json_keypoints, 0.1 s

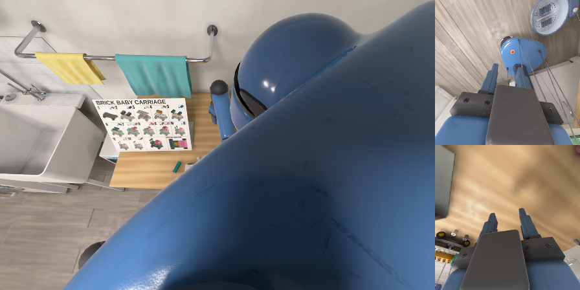R 355 -445 89, 0 1 -100, -20 -98 -1, 50. L 265 234 91, 0 0 -100, 0 -100 0, 40. Base. Head -53 66. Camera 66 -48 825, 24 -33 -91, -80 -60 0
{"right": {"points": [354.9, -445.9, 208.5, 361.5, -410.6, 88.8, 347.9, -478.8, 88.2]}, "left": {"points": [264.8, 234.1, 210.9, 264.9, 203.9, 90.9, 264.8, 264.3, 90.9]}, "base": [0.0, 0.0, 0.000], "head": [-0.930, 1.150]}

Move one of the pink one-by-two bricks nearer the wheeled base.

{"right": {"points": [369.8, -505.8, 200.2, 382.1, -473.7, 80.1, 356.8, -538.5, 80.3]}, "left": {"points": [264.7, 233.8, 210.9, 264.8, 203.7, 90.9, 264.7, 264.1, 90.9]}, "base": [-0.1, -0.2, 0.000]}
